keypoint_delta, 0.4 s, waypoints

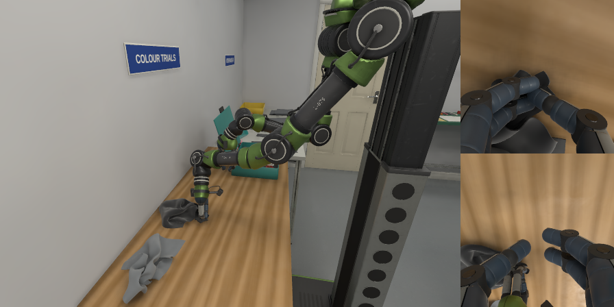R -16 471 972, -2 100 -5, 98 0 -21, 13, tips 0 -16 146, 12 14 147, -12 14 146. L -115 618 808, 0 100 0, 0 0 -100, 0, tips 0 -1 141, 12 -6 144, -12 -8 143. Base. Camera 1494, 0 38 92, 100 0 0

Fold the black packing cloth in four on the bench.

R533497508480494488468498480t500500500i500501500m500501500 L500460500500500500500500500t500489494i500510496m500508497 B500500500
